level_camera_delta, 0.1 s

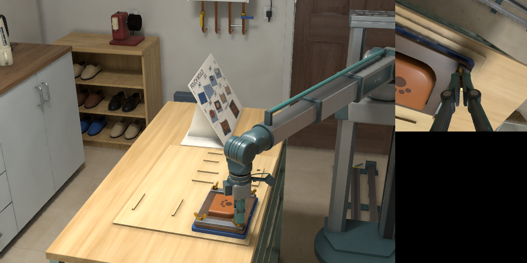R 105 925 1323, 0 100 0, 20 0 -98, 3. Base. Camera 996, -1 43 90, 100 2 0

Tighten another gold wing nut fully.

R498500501500501500520 B500500500
